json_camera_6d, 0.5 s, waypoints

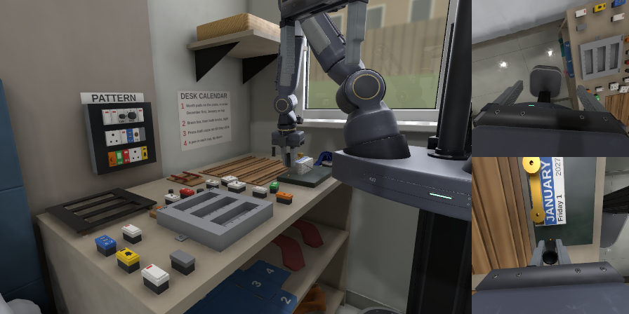R 201 22 982, 12 94 32, 78 11 -61, 22. L 123 -146 397, 3 98 21, -54 -16 82, 110. Base. Camera 1093, -3 -98 -21
{"right": {"position": [0.201, 0.022, 0.982], "rotation": [0.611, -0.320, 0.724, 0.783, 0.107, -0.613], "gripper": 0.022}, "left": {"position": [0.123, -0.146, 0.397], "rotation": [-0.838, 0.141, -0.526, -0.544, -0.162, 0.823], "gripper": 0.110}, "base": [0.000, 0.000, 0.000]}

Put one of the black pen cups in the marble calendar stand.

{"right": {"position": [0.201, 0.034, 0.985], "rotation": [0.611, -0.320, 0.724, 0.783, 0.106, -0.613], "gripper": 0.013}, "left": {"position": [0.123, -0.145, 0.397], "rotation": [-0.838, 0.140, -0.527, -0.544, -0.163, 0.823], "gripper": 0.110}, "base": [0.000, 0.000, 0.000]}
